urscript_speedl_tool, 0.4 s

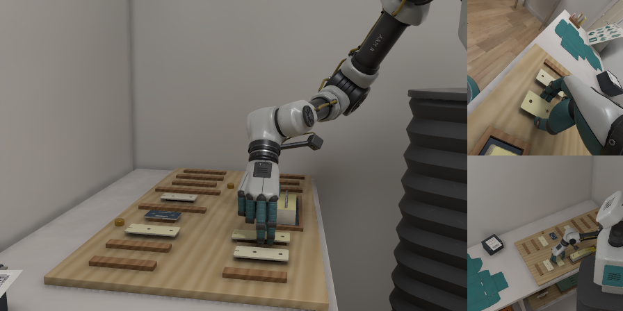R 70 308 784, 0 100 -2, -14 -2 -99, 38, tips 15 19 124, 24 72 126, 7 73 125, -10 40 65, -21 39 59. Base. Camera 341, 0 20 98, 100 -2 0

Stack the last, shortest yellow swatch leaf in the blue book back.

speedl(in_tool([0.000, 0.001, -0.015, 0.00, 0.00, 0.02]), a=5)
rq_move(198)
set_thumb([0.002, 0.024, -0.008])
set_index([-0.003, -0.020, -0.005])
set_middle([-0.002, -0.019, -0.007])
set_ring([0.000, 0.000, -0.007])
set_little([0.002, 0.000, -0.006])
set_base([0.000, 0.000, 0.000])
